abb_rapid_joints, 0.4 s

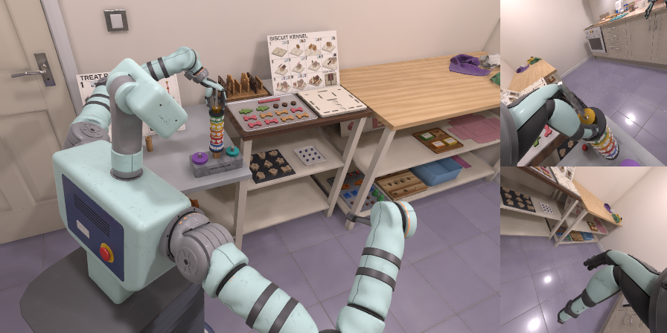R joints -10 83 42 109 110 -90 39, 430 -498 268, 0 0 -100, 100 0 0, 81, tips 13 -10 103, 18 89 104, 3 90 105. L joints 78 67 -44 83 134 -85 22, 579 205 291, -23 -28 -93, -75 66 -2, 20, tips 13 -17 104, 13 -61 106, 6 -38 53. Torso joints 188. Base. Camera -212 -526 942, 62 43 -65, 62 -78 8
T_ROB_R: MoveAbsJ [-10.1,83.4,41.8,108.8,110.1,-89.7,38.9], vmax, fine, tool0;
T_ROB_R: g_MoveTo 80.6;
T_ROB_R: Set_thumb [12.6,-10.4,103.3];
T_ROB_R: Set_index [17.8,89.0,104.3];
T_ROB_R: Set_middle [3.4,89.6,105.3];
T_ROB_L: MoveAbsJ [78.0,66.7,-43.6,83.1,134.5,-84.8,22.0], vmax, fine, tool0;
T_ROB_L: g_MoveTo 20.0;
T_ROB_L: Set_thumb [12.8,-16.8,104.3];
T_ROB_L: Set_index [12.8,-60.8,105.5];
T_ROB_L: Set_middle [5.6,-38.0,52.8];
Set_torso [188.2];
Set_base [0.0,0.0,0.0];

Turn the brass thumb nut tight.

T_ROB_R: MoveAbsJ [-9.9,83.6,41.5,108.6,110.0,-89.5,38.9], vmax, fine, tool0;
T_ROB_R: Set_thumb [12.6,-10.3,103.3];
T_ROB_L: MoveAbsJ [81.8,77.5,-53.8,107.4,98.0,-71.0,81.4], vmax, fine, tool0;
T_ROB_L: g_MoveTo 26.6;
T_ROB_L: Set_thumb [13.3,-12.3,104.3];
T_ROB_L: Set_index [12.8,-66.7,105.5];
T_ROB_L: Set_middle [5.6,-37.0,58.7];
Set_base [-0.1,0.0,0.0];
